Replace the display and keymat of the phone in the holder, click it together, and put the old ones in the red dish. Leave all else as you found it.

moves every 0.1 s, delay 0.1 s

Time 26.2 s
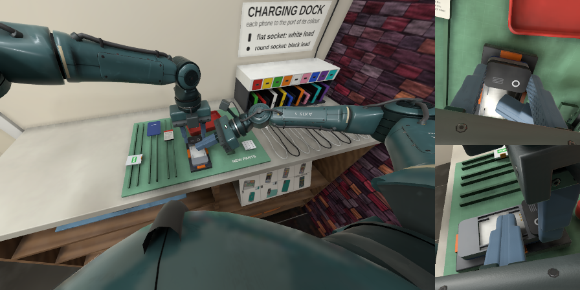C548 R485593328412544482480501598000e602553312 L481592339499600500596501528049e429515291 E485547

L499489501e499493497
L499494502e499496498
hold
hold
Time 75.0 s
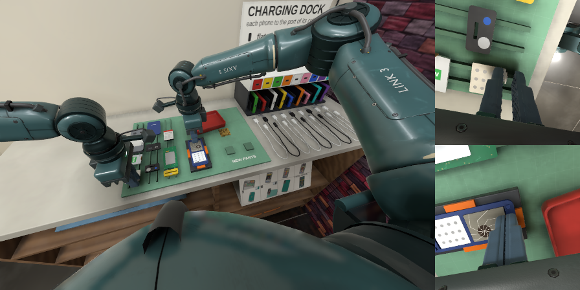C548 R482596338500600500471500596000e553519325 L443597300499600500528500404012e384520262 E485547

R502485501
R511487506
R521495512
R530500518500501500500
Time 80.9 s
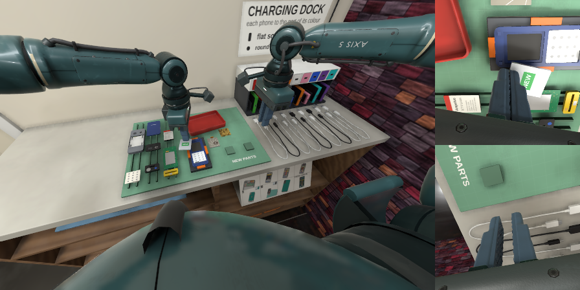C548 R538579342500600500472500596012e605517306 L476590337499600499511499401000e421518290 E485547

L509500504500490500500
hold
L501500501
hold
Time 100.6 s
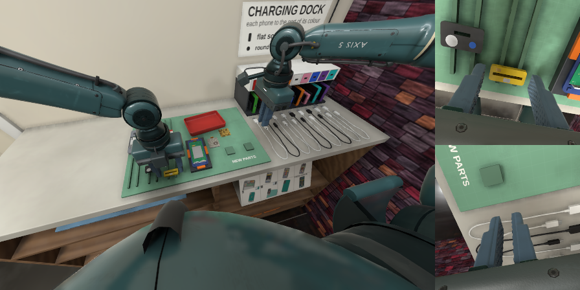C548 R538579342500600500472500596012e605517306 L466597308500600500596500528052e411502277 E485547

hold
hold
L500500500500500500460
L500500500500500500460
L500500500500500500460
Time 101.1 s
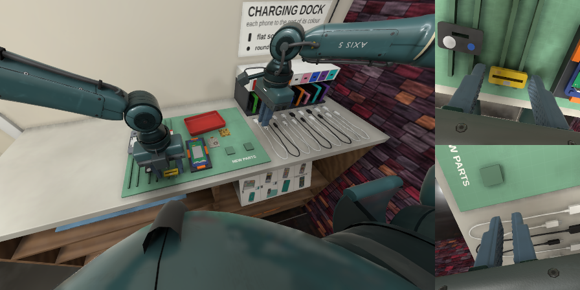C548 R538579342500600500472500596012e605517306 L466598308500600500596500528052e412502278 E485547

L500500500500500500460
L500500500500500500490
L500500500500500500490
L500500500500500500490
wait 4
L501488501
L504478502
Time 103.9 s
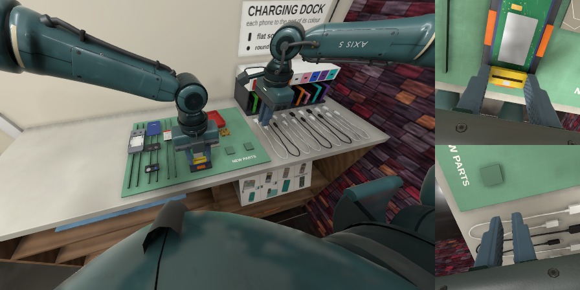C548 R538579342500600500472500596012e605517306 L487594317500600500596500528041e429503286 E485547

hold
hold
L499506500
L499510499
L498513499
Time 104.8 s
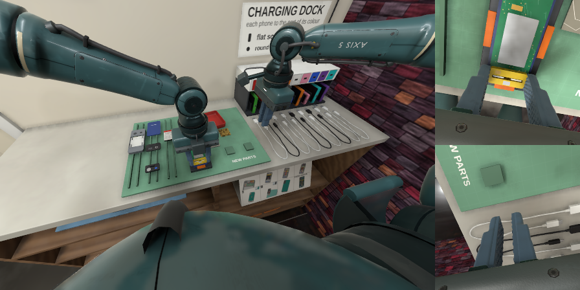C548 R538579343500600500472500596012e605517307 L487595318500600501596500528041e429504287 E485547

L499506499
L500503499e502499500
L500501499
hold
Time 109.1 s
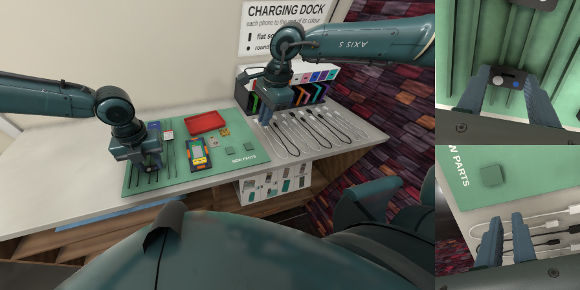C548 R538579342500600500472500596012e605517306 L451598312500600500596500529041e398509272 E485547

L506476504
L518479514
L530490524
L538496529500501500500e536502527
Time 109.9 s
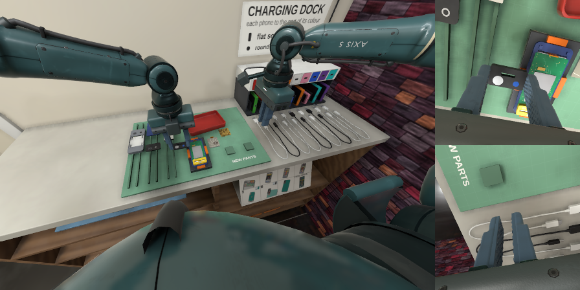C548 R538579342500600500472500596012e605517306 L472589329499600500596501528041e417508284 E485547

L517500513e517505508
L508500507e508503504
Le503501501
hold
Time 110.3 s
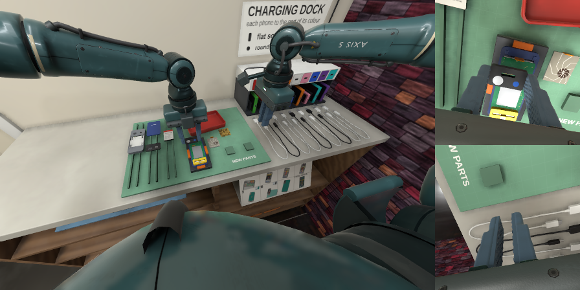C548 R538579342500600500472500596012e605517306 L479589334500600500596500528041e425511288 E485547

L500500500
hold
hold
L504506507
L507512513
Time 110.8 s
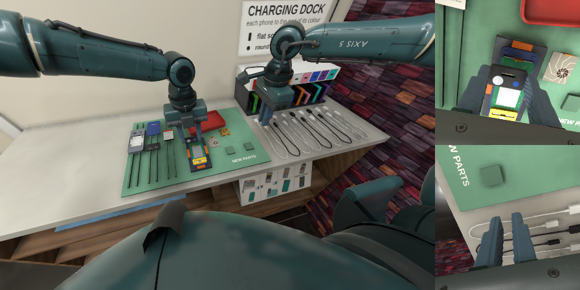C548 R538578342500600500472500596012e605517306 L479589334500600501596500528041e425511288 E485547

L505514510
L501512503
L500507500
hold
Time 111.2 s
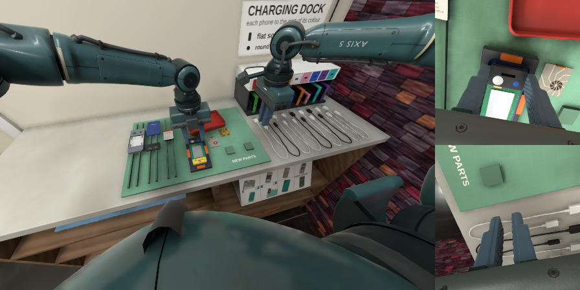C548 R538578342500600500472500596012e605517306 L481593338500600500596500528041e428515291 E485547

hold
L499507499
L499511499
L498515499
L498518498499500500500
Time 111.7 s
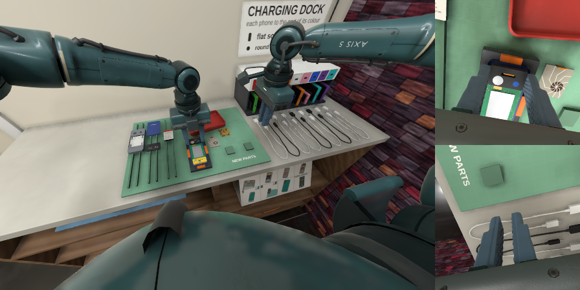C548 R538578342500600500472500596012e605517306 L481594339500600501596500528041e428516291 E485547

L498519498
L498518498
L498512499
L499506499e502500501
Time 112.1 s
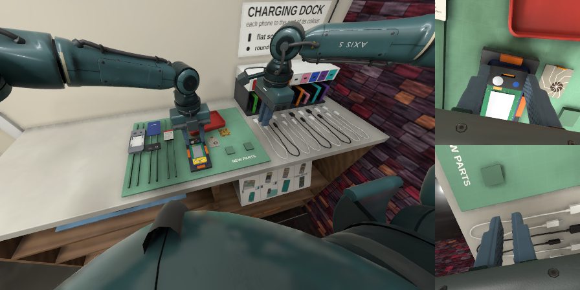C548 R538578343500600500472500596012e605517307 L481594339500600502596499528041e428516292 E485547

L499504499e503498500
L499502500
L499501500
hold
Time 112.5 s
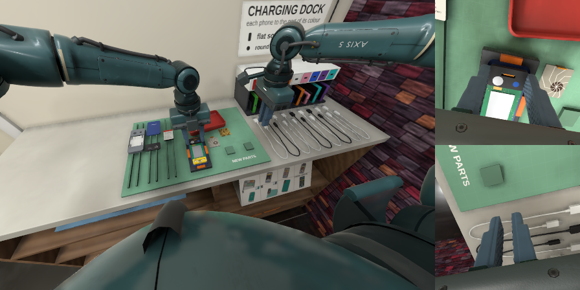C548 R538579342500600500472500596012e605517306 L481594338500600501596499528041e428515291 E485547

hold
L500501500
L500500500500500500511
hold
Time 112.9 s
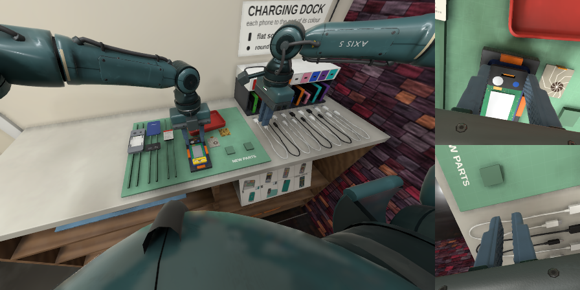C548 R538578342500600500472500596012e605517306 L481594338500600500596500528042e429515291 E485547

hold
hold
L501499500
L500491500
L498484500500500500508
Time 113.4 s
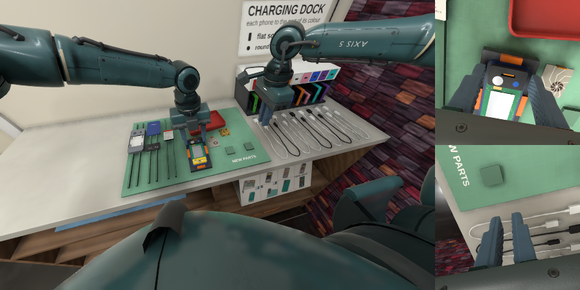C548 R538578342500600500472500596012e605517306 L481594338500600500596500528052e429515291 E485547

L485488501
L471496502
L459500503e473497490
L453500503
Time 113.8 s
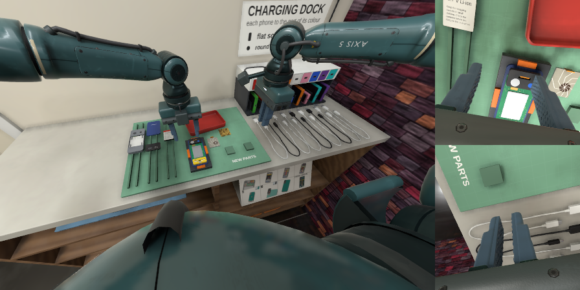C548 R538578342500600500472500596012e605517306 L474590339500600500596500528060e423513289 E485547

L451500503
L451501502
L450500503e474502486
L451500503e476501485
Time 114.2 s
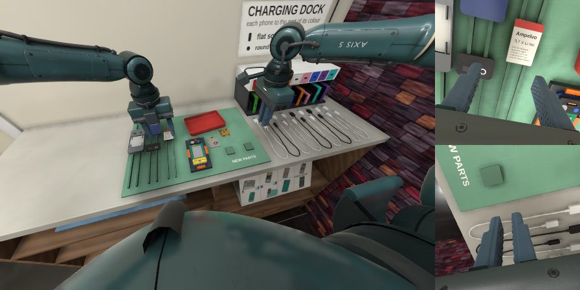C548 R538579342500600500472500596012e605517306 L451590339501600500596499528060e410514283 E485547

L453500503e478503486
L457501503
L469503502
L482504501500500501500
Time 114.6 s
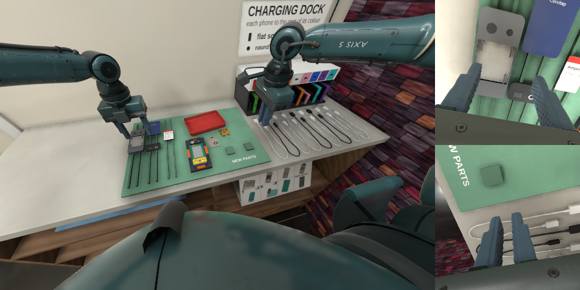C548 R538579342500600500472500596012e605517306 L431590340501600500596499528060e400515276 E485547

L492503501
hold
hold
hold
L500508500
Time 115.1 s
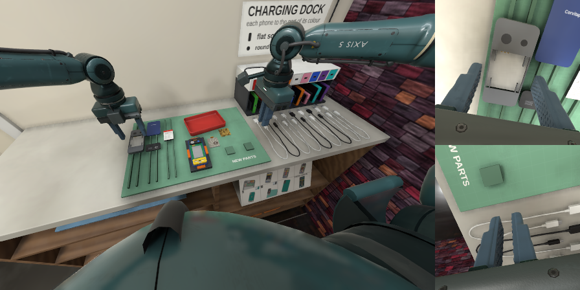C548 R538579342500600500472500596012e605517306 L428591340500600500596500528060e398516275 E485547

L500516500
L500516500
L500511500
L500505500
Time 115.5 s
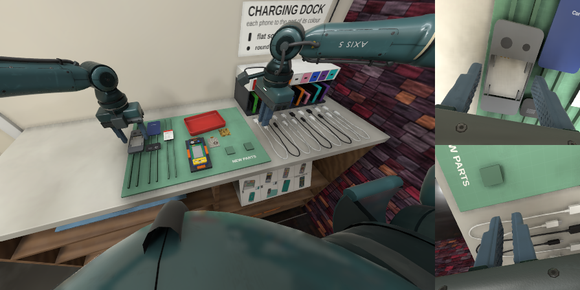C548 R538579342500600500472500596012e605517306 L428596340500600500596500528060e398519276 E485547

L500502500
hold
L500500500500500500460
L500500500500500500460
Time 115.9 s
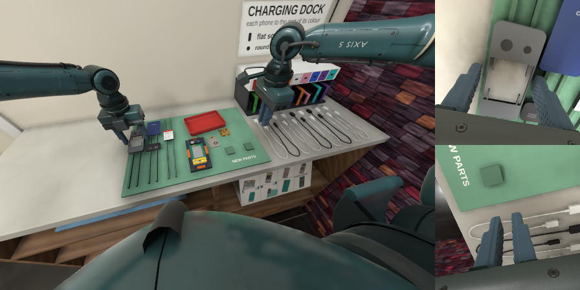C548 R538579342500600500472500596012e605517306 L428598340500600500596500528060e398520277 E485547

L500500500500500500460
L500500500500500500460
L500500500500500500490
L500500500500500500490
L500500500500500500490
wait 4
L503486499
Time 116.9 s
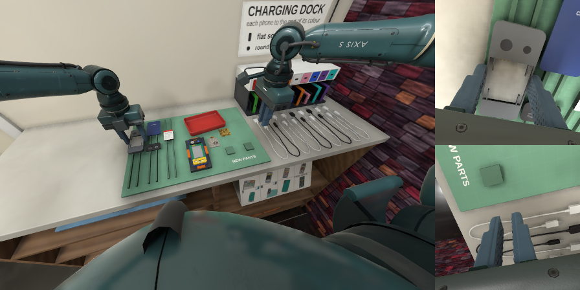C548 R538579342500600500472500596012e605517306 L428598340500600500596500528049e398520277 E485547

L509474496e504484497
L525479490e508482499
L541492484e512487504
L548498480e515490507
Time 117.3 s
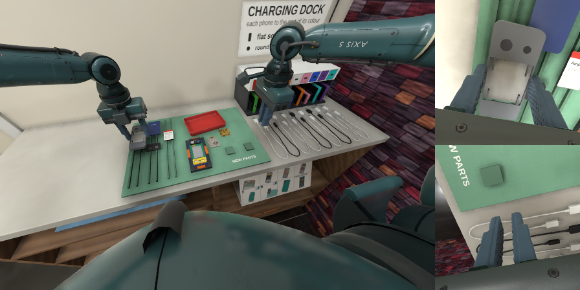C548 R538579342500600500472500596012e605517306 L436590338500600500596500528049e399515276 E485547

L549499479e517491508
L550500480e520491509
L549500480e522492510
L547499480e523493510
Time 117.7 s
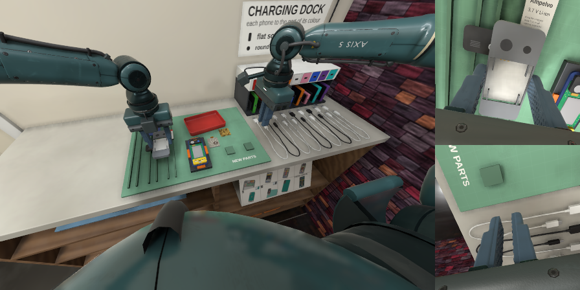C548 R538579342500600500472500596012e605517306 L458590329499600500596501528049e407510279 E485547

L544499482e524494510
L533500486499500499500e519495507
L522500491
L511500496
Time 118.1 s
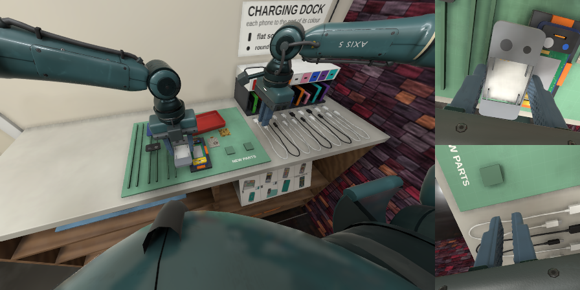C548 R538579342500600500472500596012e605517306 L474589322500600500596500528049e417507283 E485547

L504500499
L501500500
hold
hold
L510501508
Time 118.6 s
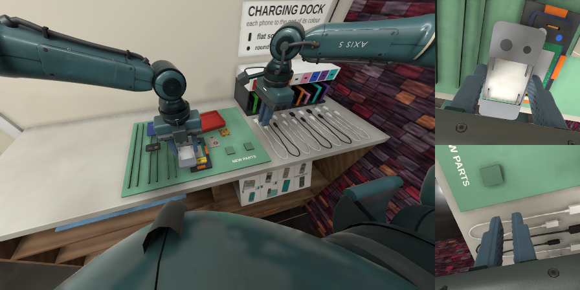C548 R538579342500600500472500596012e605517306 L476589322500600500596500528049e419507284 E485547

L519503515
L519508514500501499500
L513511510
L506511505
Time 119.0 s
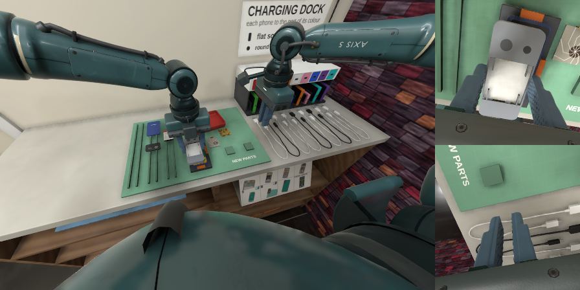C548 R538579342500600500472500596012e605517306 L481590326500600499596500528049e424510288 E485547

L502510502
hold
L500502500
hold
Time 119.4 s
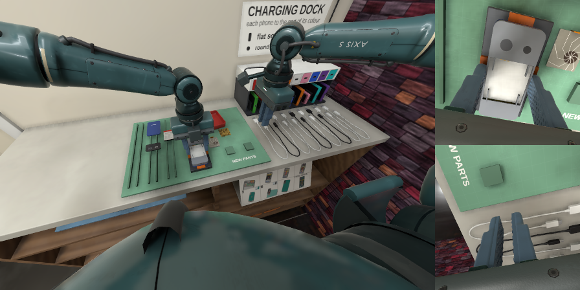C548 R538579342500600500472500596012e605517306 L484595328501600500596499527049e426513289 E485547

hold
L499507499
L499511499
L498516498
L498519498e501505502
L498519498
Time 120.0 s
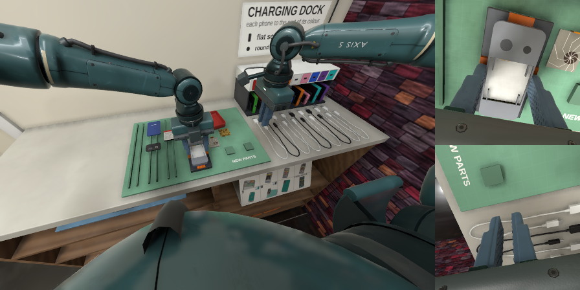C548 R538579343500600500472500596012e605517307 L484595329501600501596499527049e426513290 E485547

L498518498
L499512499
L500506499
L500503499
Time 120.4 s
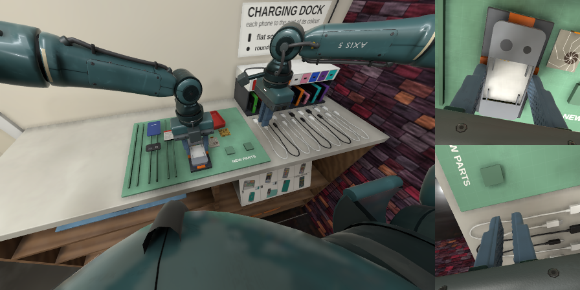C548 R538579342500600500472500596012e605517307 L484595328501600501596499527049e426512290 E485547

L500502499
L500501499
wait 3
L500501500
L500500500499500500511
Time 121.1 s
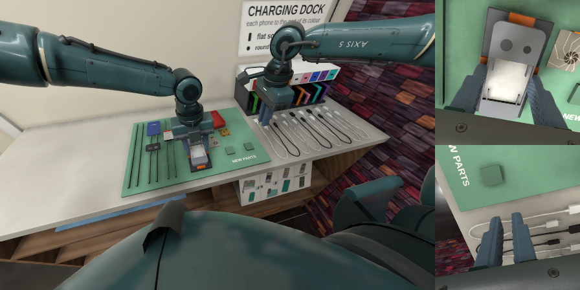C548 R538578342500600500472500596012e605517306 L484595328501600501596499527049e426512289 E485547

hold
hold
hold
L500499500
L500491500
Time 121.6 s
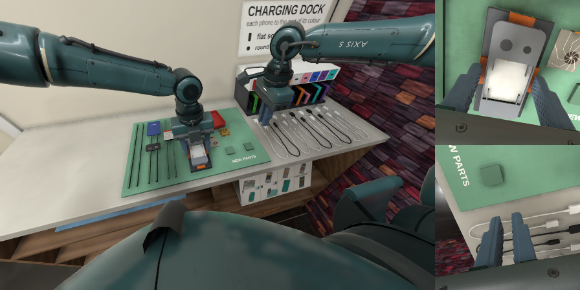C548 R538579342500600500472500596012e605517306 L484595328501600500596499527060e426512289 E485547

L498484502
L486488510
L473495519500500500483
L463499527500499501500e485505497
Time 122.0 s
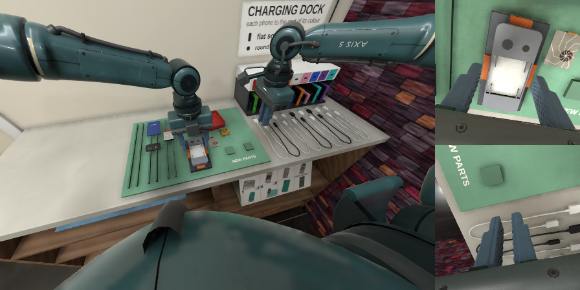C548 R538579342500600500472500596012e605517306 L481590330501600500596499527060e424511288 E485547

L458500530e486506497
L458500530e486509498
L460500529e488511499
L470502521e493508500
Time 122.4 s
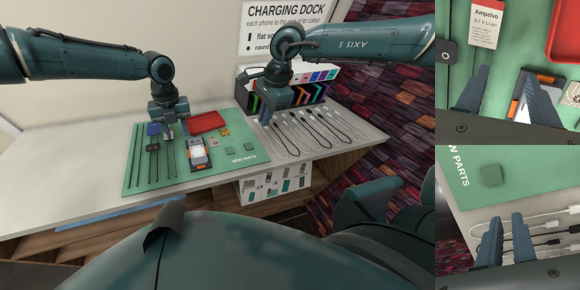C548 R538579342500600500472500596012e605517306 L464590342500600499596500528043e418514287 E485547

L482504512
L491502506
L497501503
hold
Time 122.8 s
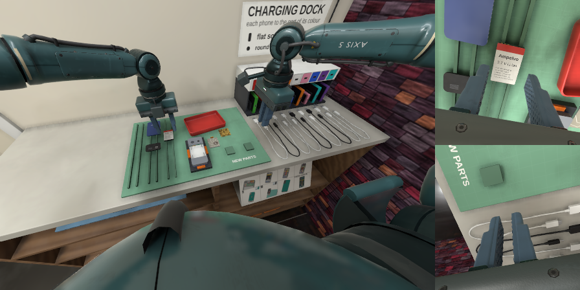C548 R538579342500600500472500596012e605517306 L455591348500600499596500528043e416517287 E485547

hold
L500500500501500500500
hold
hold
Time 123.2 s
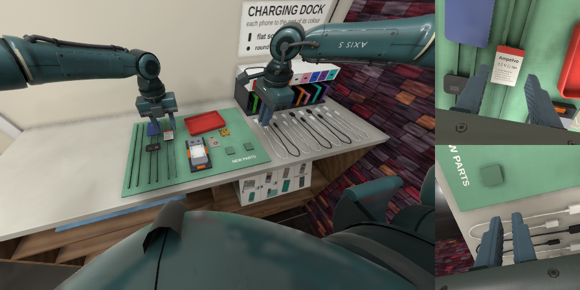C548 R538579342500600500472500596012e605517306 L455591348500600500596500528043e416517287 E485547

L499508501
L499515501
L499515500501500501500
L500510500
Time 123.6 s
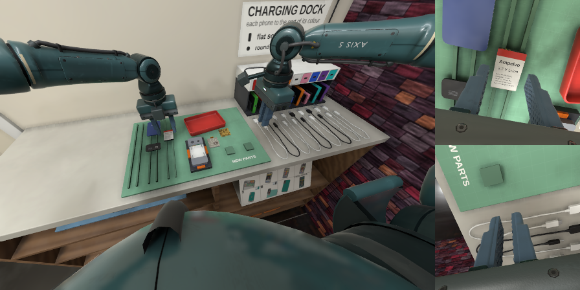C548 R538579342500600500472500596012e605517306 L454594348500600500596500528043e416519288 E485547

L500505500
hold
hold
L500500500500500499460
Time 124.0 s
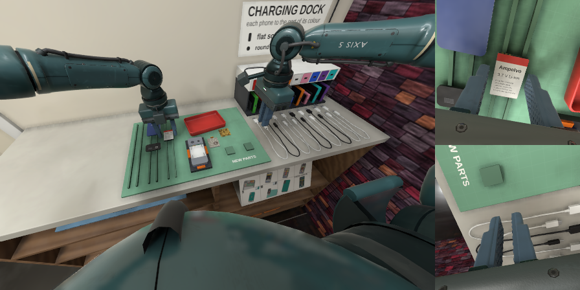C548 R538579342500600500472500596012e605517306 L454597348499600501596500528043e416520288 E485547

L500500500500500499460
L500500500500500500460
L500500500500500500466
hold
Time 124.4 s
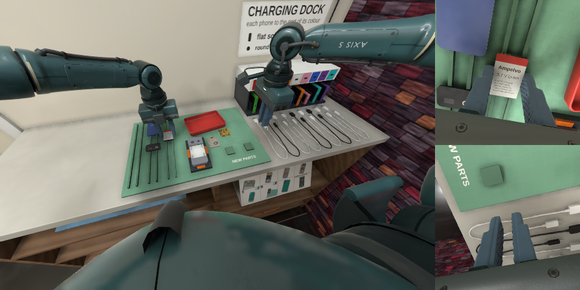C548 R538579342500600500472500596012e605517306 L454597348500600501596500528033e415520288 E485547

hold
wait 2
L500491500
L502482499
L508482494
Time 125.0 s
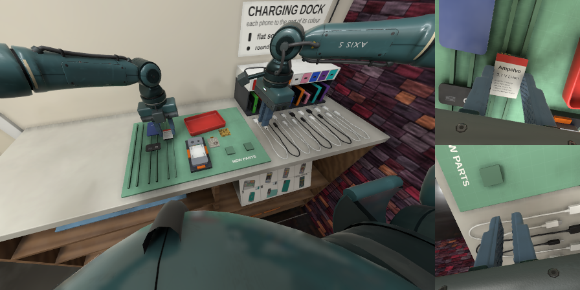C548 R538579342500600500472500596012e605517306 L454594348500600501596499528033e415520288 E485547

L515487487
L525492480499500500500e507486498
L532496474
L535497472
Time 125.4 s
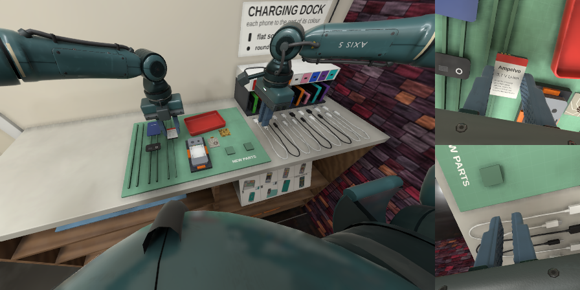C548 R538579342500600500472500596012e605517306 L463589342500600501596500528033e416515287 E485547

L536498472499501500500
L534498473e514491501
L530498476e514490500
L522498482e510493500
